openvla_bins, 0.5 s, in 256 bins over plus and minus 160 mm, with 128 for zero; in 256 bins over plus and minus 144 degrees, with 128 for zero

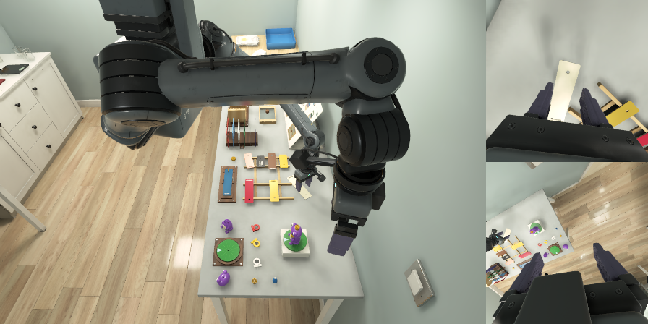R 175 112 504, 5 69 72, -28 70 -66, 94. L 293 116 1344, 5 69 72, -86 40 -33, 50. Base. Camera 1109, -5 -69 -72

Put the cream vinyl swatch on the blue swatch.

128 128 128 128 128 128 255 132 130 128 128 129 129 135 128 128 128
